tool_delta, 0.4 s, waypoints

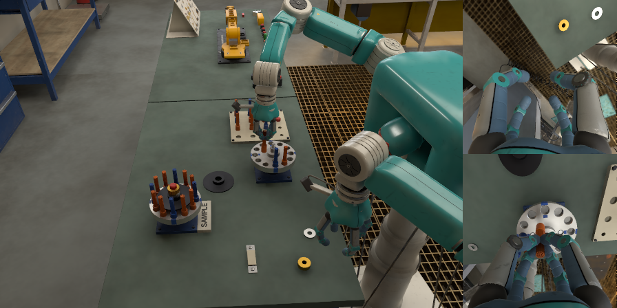R 89 727 1013, 0 100 0, 75 0 66, 5, tips 0 -8 123, 9 0 122, 0 11 123, -10 0 122. L 207 632 518, -1 100 0, -19 0 98, 45, tips 0 29 123, 29 0 123, 0 -29 123, -29 0 123. Base. Camera 890, -1 62 78, 100 2 0

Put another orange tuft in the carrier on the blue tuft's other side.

R468479516500500500495t500516489i479500485m500476484r523500484 L501501500500499500501t500500500i501500501m500499501r499500501 B500500500
